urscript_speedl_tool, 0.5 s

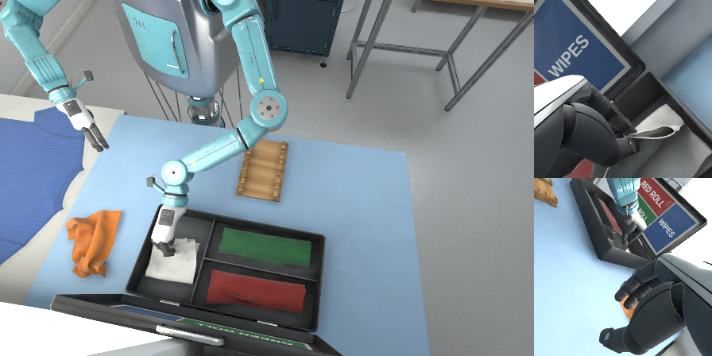R -488 706 490, 11 98 -17, 55 -21 -81, 39, tips 15 20 124, 21 74 126, 4 74 126. L -247 765 174, -5 93 -37, 13 37 92, 0, tips 14 -35 124, 20 -48 125, 3 -46 124. Base. Camera 1683, 3 89 46, 100 -3 0

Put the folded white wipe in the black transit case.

speedl(in_tool([0.000, 0.000, 0.000, 0.00, 0.00, 0.00]), a=5) # right
rq_move(151) # right
set_thumb([0.000, 0.000, 0.000]) # right
set_index([0.000, 0.000, 0.000]) # right
set_middle([0.000, 0.000, 0.000]) # right
speedl(in_tool([0.002, 0.040, 0.030, 0.12, 0.00, 0.00]), a=5) # left
rq_move(255) # left
set_thumb([0.000, 0.000, 0.000]) # left
set_index([0.000, 0.000, 0.000]) # left
set_middle([0.000, 0.000, 0.000]) # left
set_base([0.000, 0.000, 0.000])
